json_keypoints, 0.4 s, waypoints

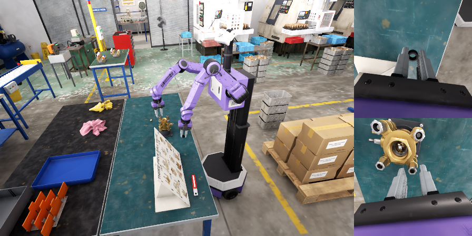R 601 -32 170, 0 0 -100, 98 19 0, 29. L 464 195 99, 13 -5 -99, -97 21 -14, 21. Base. Camera 734 1254 982, -18 -81 -55, -97 25 -6
{"right": {"points": [601.5, -32.4, 290.4, 577.2, -37.1, 170.4, 625.4, -27.6, 170.3]}, "left": {"points": [448.0, 201.6, 217.4, 444.1, 199.6, 95.8, 483.4, 191.2, 101.4]}, "base": [0.0, 0.0, 0.000]}

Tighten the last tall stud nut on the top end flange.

{"right": {"points": [608.5, -57.4, 301.6, 586.8, -68.6, 181.5, 630.3, -45.5, 181.6]}, "left": {"points": [390.6, 153.7, 181.2, 455.8, 132.1, 81.6, 478.6, 128.5, 102.1]}, "base": [-0.5, 0.0, -0.001]}
